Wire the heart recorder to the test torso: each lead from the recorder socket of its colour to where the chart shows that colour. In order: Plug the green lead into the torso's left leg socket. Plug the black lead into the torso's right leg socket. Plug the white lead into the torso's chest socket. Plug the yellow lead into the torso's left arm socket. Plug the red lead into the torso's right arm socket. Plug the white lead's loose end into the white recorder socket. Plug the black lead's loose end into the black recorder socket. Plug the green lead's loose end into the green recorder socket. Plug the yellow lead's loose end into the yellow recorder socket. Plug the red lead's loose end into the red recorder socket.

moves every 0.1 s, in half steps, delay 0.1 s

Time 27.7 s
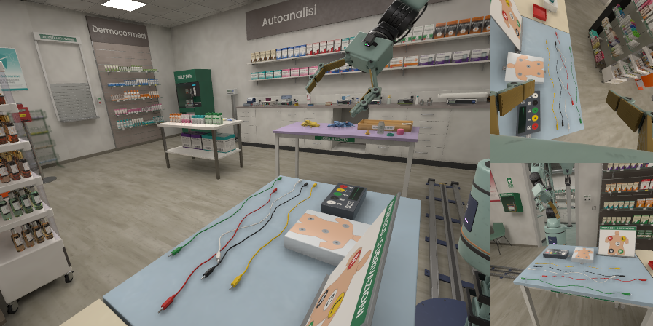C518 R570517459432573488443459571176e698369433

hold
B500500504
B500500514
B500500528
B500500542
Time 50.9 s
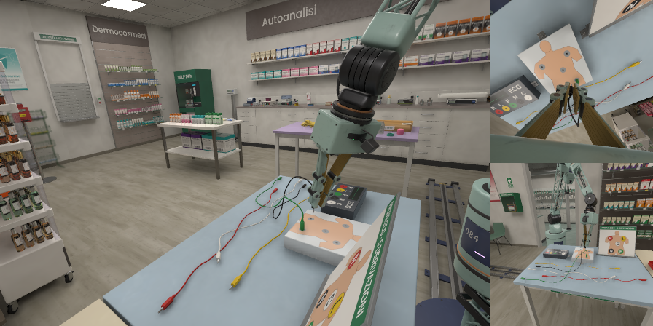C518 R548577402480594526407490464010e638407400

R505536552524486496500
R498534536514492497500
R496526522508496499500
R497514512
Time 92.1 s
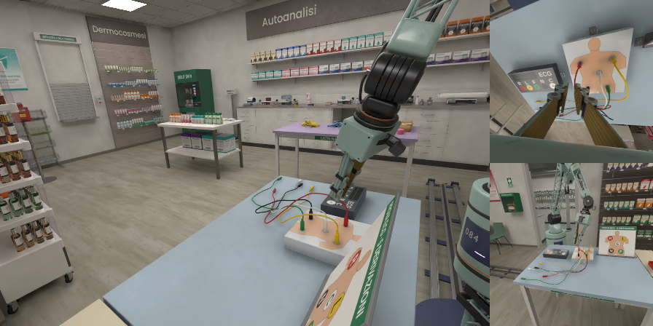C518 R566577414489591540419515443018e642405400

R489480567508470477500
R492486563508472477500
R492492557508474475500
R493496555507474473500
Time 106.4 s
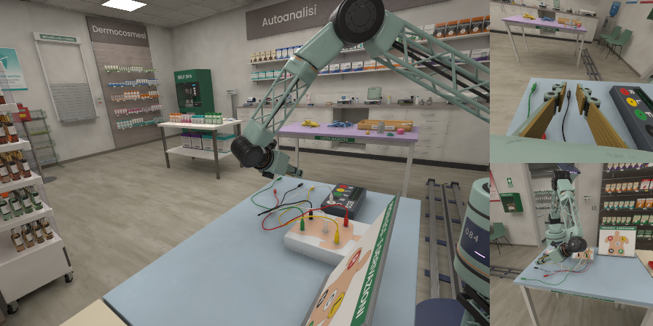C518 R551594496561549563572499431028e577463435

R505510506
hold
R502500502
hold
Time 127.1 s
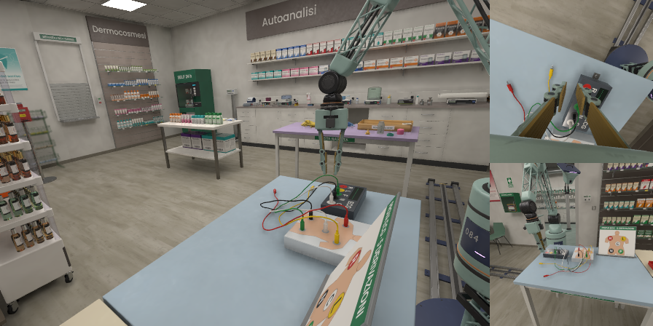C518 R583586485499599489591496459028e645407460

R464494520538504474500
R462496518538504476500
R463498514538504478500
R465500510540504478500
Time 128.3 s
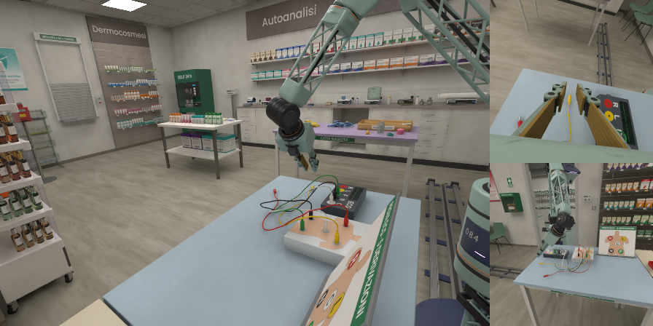C518 R565586493543572555583494444028e602433436

R486530465537496486500
R493530471529496489500
R500528482519498492500
R503526494512498495500
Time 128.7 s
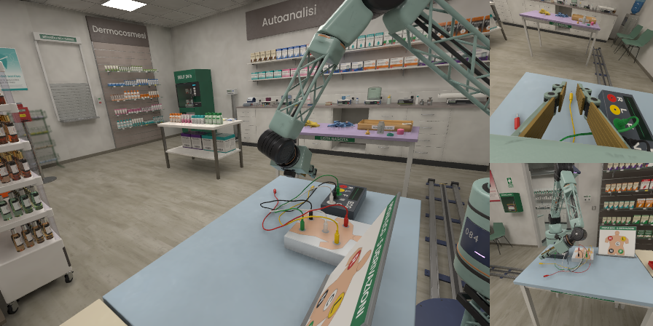C518 R562591486548552571583499444028e587449425

R504518500
R504510502502500500500
hold
R500502502
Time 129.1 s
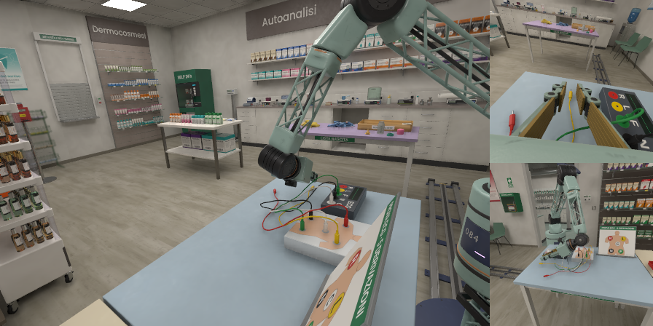C518 R562595486549547574583500445028e582454422

hold
hold
R509512511500498500500
R518524522
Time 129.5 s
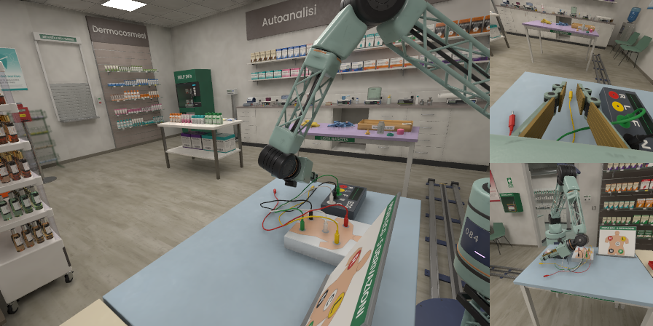C518 R563595486549547574583500445028e582454423

R520534522
R511536513498498500500
R505536506
R502534504
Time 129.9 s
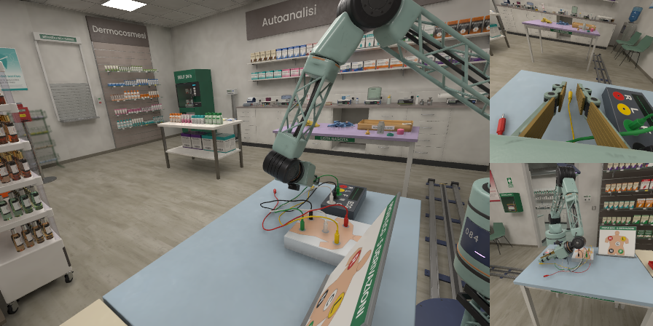C518 R566601490548547574584500446028e581457425

R502524500500500500500
R500514498
hold
R500502500
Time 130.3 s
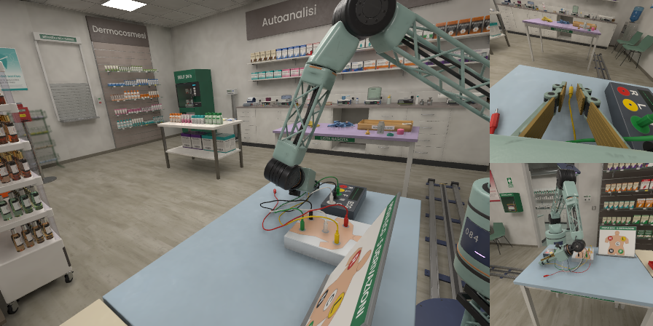C518 R566607490548547574584500446028e578461425

R500500500500500500472
hold
R500500500
hold
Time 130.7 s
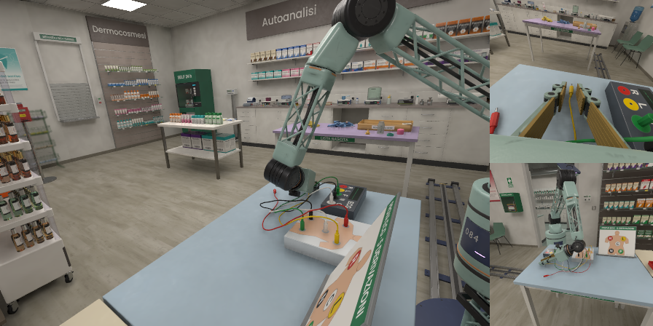C518 R566607490548547574584500446025e578461425

hold
hold
hold
hold
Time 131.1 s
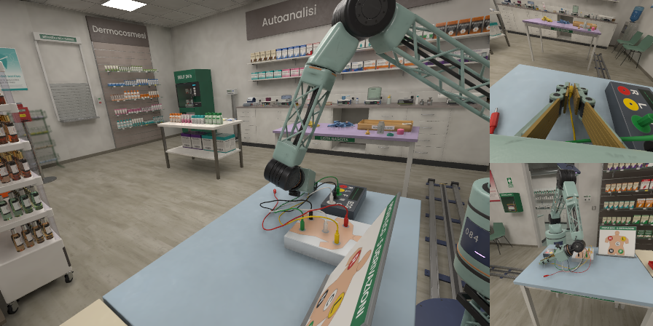C518 R566607490548547574584500446010e578461425

R500480500498500500500
R496454502496500500500
R493420507490502505500
R487398513483506508500
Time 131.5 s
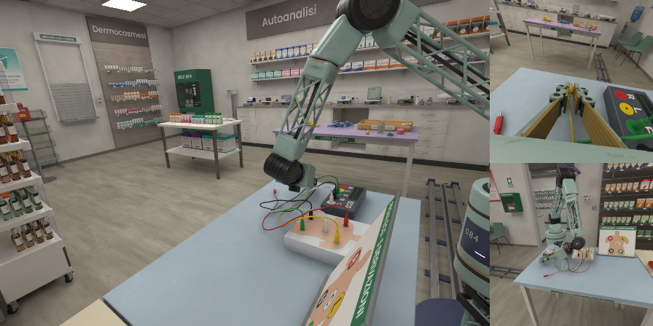C518 R566601490547548574584499446010e580458425

R486384518477508508500
R484386518473506511500
R488390517473504513500
R494394517471500515500
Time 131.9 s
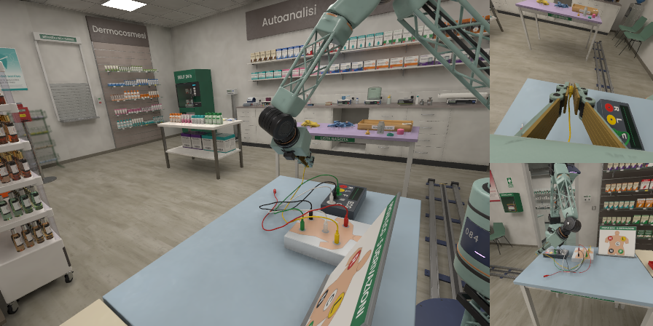C518 R563578493546564562582496443010e598437432

R501412512468498517500
R509434505466498517500
R516466498464498518500
R521492494464498518500
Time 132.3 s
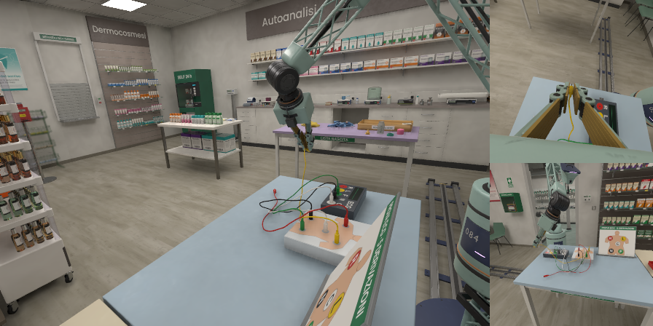C518 R563561495536581546584494446010e619419438

R529510489462496518500
R533518487462496520500
R537516484462498520500
R541514484462498520500
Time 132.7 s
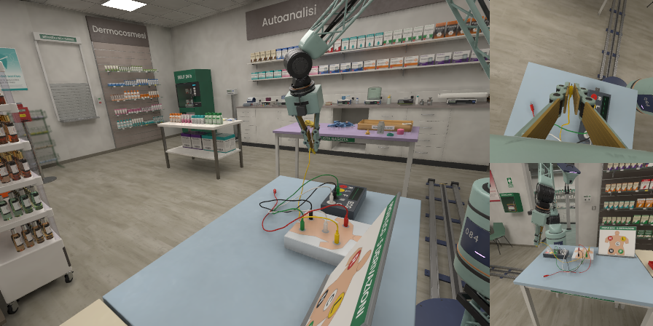C518 R569563493524594525586491450010e634410444

R542514482462498520500
R544518480462498522500
R546524477462498522500
R548528473462498522500
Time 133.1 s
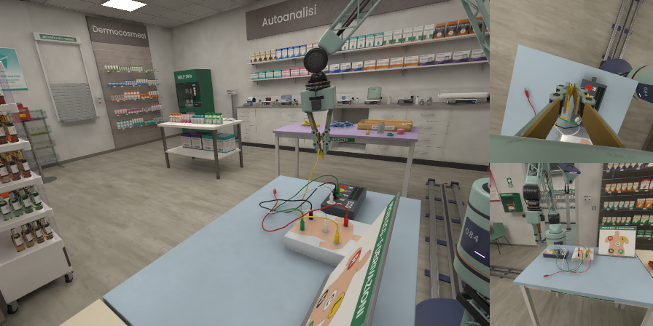C518 R578566489509600501589492454010e648404450

R545534471462500522500
R545536467464500522500
R544540461464500524500
R542544456464502524500
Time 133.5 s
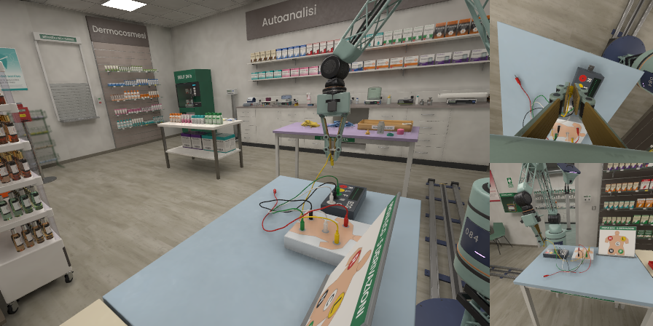C518 R587573483493597476590496457010e657402458

R530548457472504519500
R516550458479502514500
R505542465489500507500
R500528476494500503500
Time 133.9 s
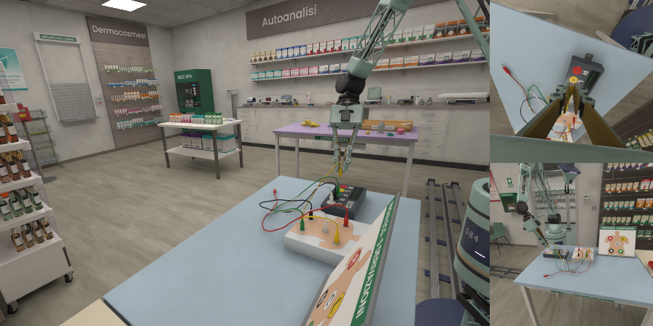C518 R592583474479590461589501455010e657405468

R499514486
R499508492
hold
hold
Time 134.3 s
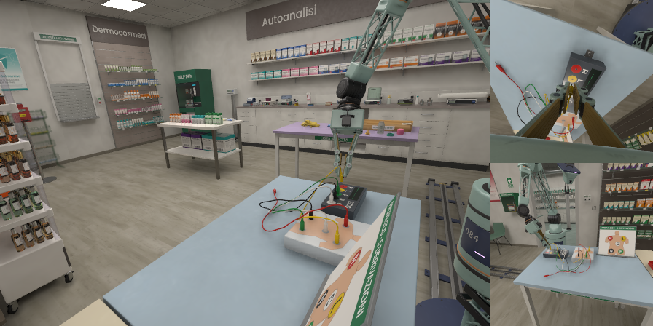C518 R591586471479589459589501455010e653407470

hold
R500512500502500496500
R500524500504500496500
R500528500
R502520500
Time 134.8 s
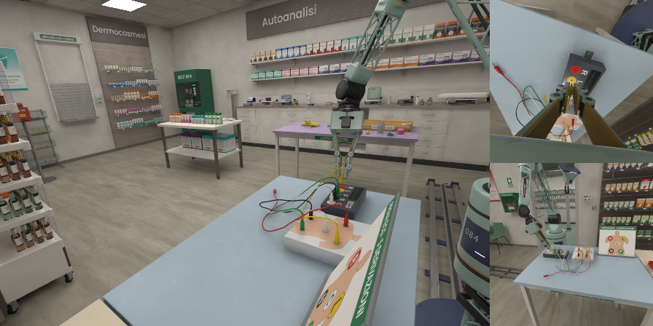C518 R591588471481590460589499455010e651408471

R502518500
R500516500
R500510500
hold
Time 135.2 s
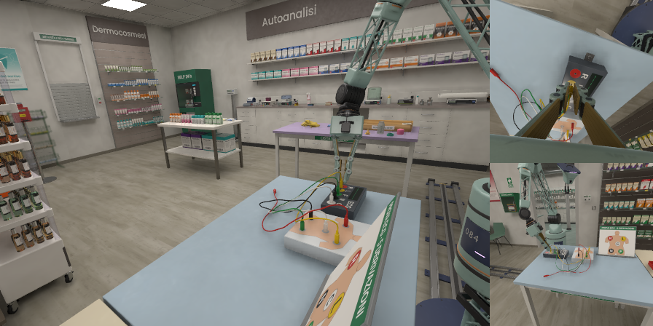C518 R591592471480590460589500455010e649410473

R500502500
R500502500500500498500
hold
hold
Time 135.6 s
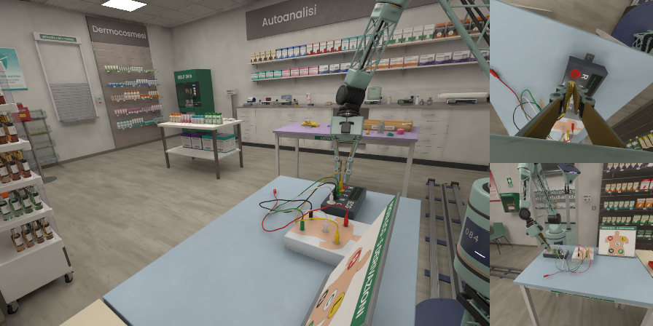C518 R591592471481590460589499455010e648410473

R500512500
R500520500
R500526500
R500524500
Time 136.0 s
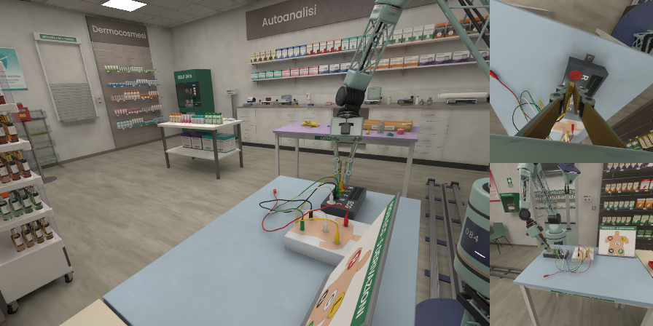C518 R591594471481590460589499455010e647411474

R500522498
hold
hold
R500508498
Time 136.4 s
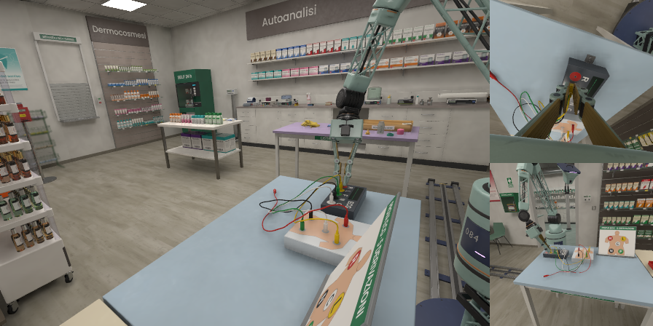C518 R592595472480589459589499455010e646412476

R500500498
R500498498
hold
R500498498500500500500
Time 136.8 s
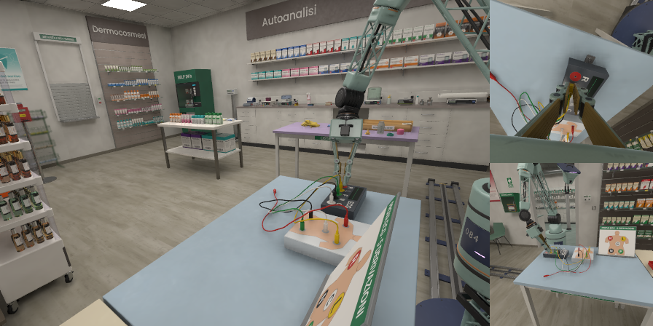C518 R591595471481590461589499455010e647412474

hold
hold
R500500500498500500514
hold
